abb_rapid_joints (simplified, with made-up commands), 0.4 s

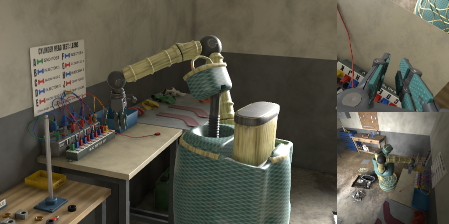R joints 158 20 45 112 -39 -75 31, 575 -54 948, 3 -16 -99, -42 89 -16, 23. Torso joints 319. Base. Camera -654 1433 1561, 52 -81 -27, -84 -55 2
MoveAbsJ [158.2,19.8,45.4,111.9,-38.5,-75.5,30.6], v10, fine, tool0;
g_MoveTo 23.1;
Set_torso [318.8];
Set_base [0.0,0.0,0.0];

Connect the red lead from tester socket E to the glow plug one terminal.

MoveAbsJ [154.7,21.7,41.8,109.9,-41.2,-94.9,14.0], v300, fine, tool0;
g_MoveTo 62.4;
Set_base [-0.1,0.0,0.0];
